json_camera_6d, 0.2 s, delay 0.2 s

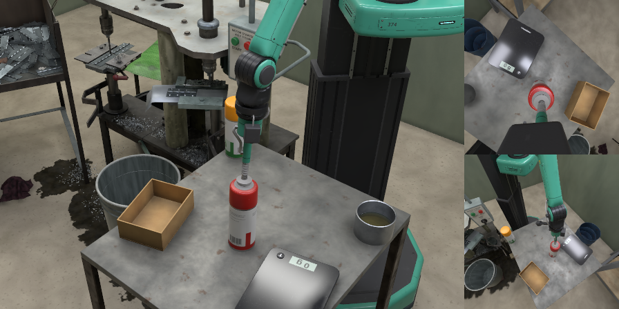R 26 68 1296, -8 87 48, -99 -1 -13, 0. Camera 1003, 0 -80 -60
{"arm": {"position": [0.026, 0.068, 1.296], "rotation": [0.109, 0.488, -0.866, -0.991, -0.014, -0.132], "gripper": 0.000}}

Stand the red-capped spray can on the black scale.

{"arm": {"position": [0.025, 0.048, 1.279], "rotation": [0.109, 0.474, -0.874, -0.991, -0.018, -0.134], "gripper": 0.000}}
